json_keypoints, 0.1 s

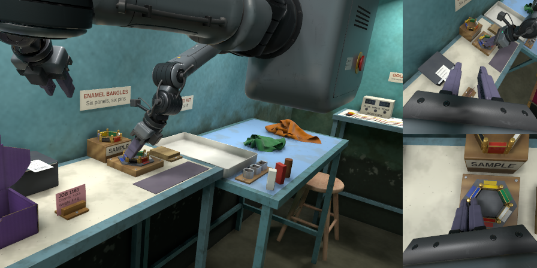R 491 34 59, 52 14 -85, 25 -97 0, 7. L 449 305 287, 37 -64 -68, -87 -50 0, 34. Base. Camera -237 770 436, 52 -81 -28, -82 -56 9
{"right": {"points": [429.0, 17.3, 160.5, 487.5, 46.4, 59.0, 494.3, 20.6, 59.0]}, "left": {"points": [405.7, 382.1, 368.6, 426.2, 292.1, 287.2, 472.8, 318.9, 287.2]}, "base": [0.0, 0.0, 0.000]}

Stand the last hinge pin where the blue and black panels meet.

{"right": {"points": [429.1, 17.2, 160.5, 485.6, 53.6, 58.9, 496.2, 13.3, 58.9]}, "left": {"points": [405.7, 381.8, 368.5, 426.1, 291.8, 287.2, 472.8, 318.6, 287.1]}, "base": [-0.1, 0.1, 0.000]}
